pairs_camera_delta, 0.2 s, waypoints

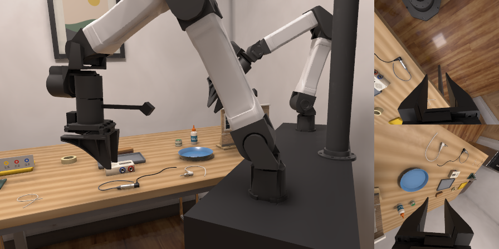R 94 -61 968, -68 71 17, -64 -47 -60, 38. L -174 84 627, -2 98 20, -5 20 -98, 42. Camera 1082, -4 -98 -18

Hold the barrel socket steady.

R: position x=-18 y=+20 z=-39 rotation rx=-0.8 ry=+2.9 rz=+6.8 | L: position x=+1 y=+5 z=+37 rotation rx=+0.4 ry=-3.2 rz=-0.6 grip=+1
